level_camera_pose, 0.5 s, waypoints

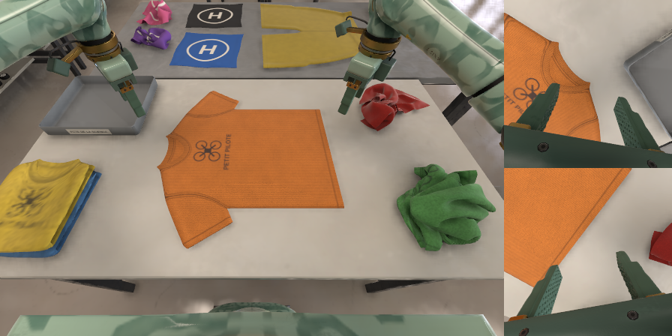R 242 350 435, 0 100 0, 64 0 77, 69. L -290 351 427, 1 100 -1, -65 1 76, 69. Base. Head 0 56. Camera 512, 0 83 56, 100 0 0
R561587359500600500564500577069 L427588357501600499435501576069 B500500500 E500500

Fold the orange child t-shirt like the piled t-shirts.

R557593366500600501538499592060 L435594366501600500460500592060
